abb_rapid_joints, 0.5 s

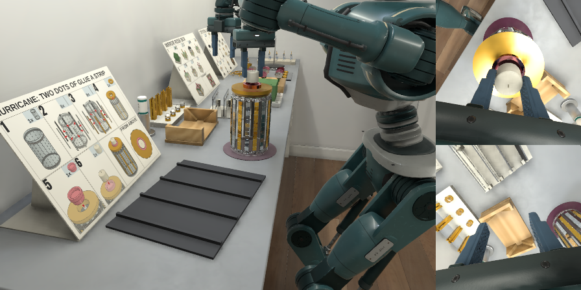R joints 101 63 -82 99 -82 106 -25, 446 -337 258, 1 1 -100, -89 46 -1, 60. L joints 107 1 -87 93 -73 93 17, 353 -84 244, 0 1 -100, 97 26 0, 36. Torso joints 368. Base. Camera 397 949 459, 5 -92 -40, -100 -5 0
T_ROB_R: MoveAbsJ [101.1,63.0,-81.9,99.0,-82.1,106.2,-25.2], vmax, fine, tool0;
T_ROB_R: g_MoveTo 59.5;
T_ROB_L: MoveAbsJ [107.1,0.9,-87.4,92.6,-72.6,92.5,17.4], vmax, fine, tool0;
T_ROB_L: g_MoveTo 36.0;
Set_torso [368.2];
Set_base [0.0,0.0,0.0];

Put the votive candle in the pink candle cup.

T_ROB_L: MoveAbsJ [106.5,1.0,-87.9,92.9,-73.3,91.9,17.4], vmax, fine, tool0;
T_ROB_L: g_MoveTo 28.2;
